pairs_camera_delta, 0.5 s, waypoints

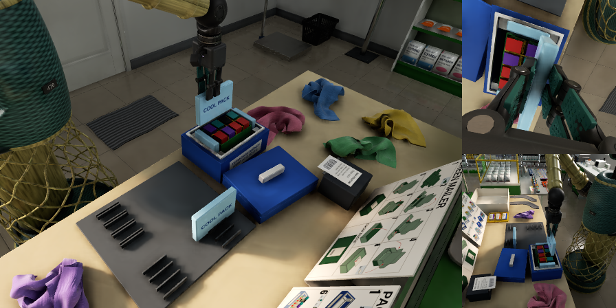R -65 -189 912, -6 72 69, -73 -50 47, 20. Base. Camera 756, 6 -72 -69

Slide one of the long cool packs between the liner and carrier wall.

position x=-5 y=-13 z=+28 rotation rx=+0.4 ry=+0.1 rz=+0.0 grip=-10 | base forward=+0 left=+0 turn_left=+0.0
